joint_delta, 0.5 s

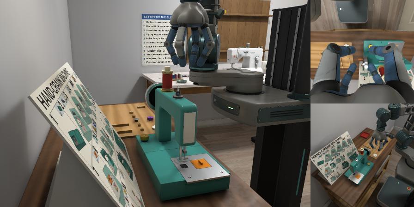R joints 17 -70 -18 120 1 78 6, 367 140 266, 0 0 -100, 71 71 0, 56, tips 0 -37 157, 38 0 158, 0 38 158, -37 0 157. Torso joints 580. Base. Camera 657 812 324, -26 -93 -26, -96 27 0

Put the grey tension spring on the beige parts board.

R356586670294486537571501t500499500i500500500m500500500r500500500 B500500500
